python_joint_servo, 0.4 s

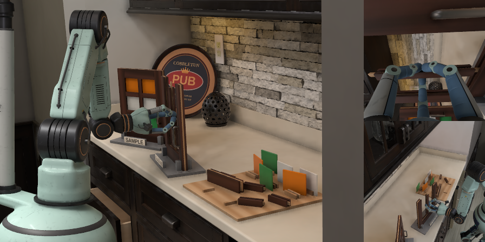R joints -30 26 137 -119 88 22, 477 40 174, 86 -51 0, 27 46 -85, 13, tips 0 -13 143, 8 -2 140, -21 6 146. Torso joints 282. Base. Camera -1045 -1320 615, 74 64 -22, 65 -76 -5
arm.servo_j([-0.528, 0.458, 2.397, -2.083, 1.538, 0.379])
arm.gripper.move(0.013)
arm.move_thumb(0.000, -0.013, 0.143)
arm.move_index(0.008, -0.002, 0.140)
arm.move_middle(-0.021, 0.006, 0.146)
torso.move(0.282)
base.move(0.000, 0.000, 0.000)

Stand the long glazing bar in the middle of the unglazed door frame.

arm.servo_j([-0.527, 0.472, 2.395, -2.084, 1.537, 0.384])
arm.gripper.move(0.000)
arm.move_thumb(-0.002, -0.005, 0.140)
arm.move_index(-0.002, 0.009, 0.139)
arm.move_middle(0.009, -0.003, 0.129)
